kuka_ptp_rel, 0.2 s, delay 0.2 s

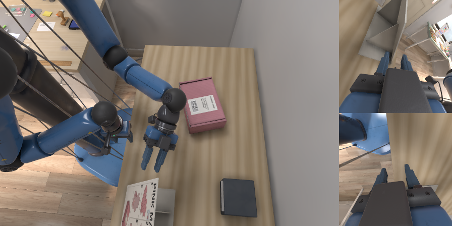R joints -19 -35 141 0 -106 -71, 210 -171 832, 0 0 -100, 100 0 0, 50. L joints -45 22 84 56 -81 -30, 338 -305 940, -37 -79 -49, -85 8 51, 35. Torso joints 659. Base. Camera 430 -447 1591, -4 45 -89, 100 -1 -5

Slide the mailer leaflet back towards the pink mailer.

R: PTP_REL {A1 -0.52, A2 0.09, A3 0.01, A4 -0.08, A5 -0.12, A6 0.50}
L: PTP_REL {A1 -1.70, A2 2.70, A3 -4.22, A4 -0.10, A5 2.25, A6 -0.37}
L: GRIP(22.0)
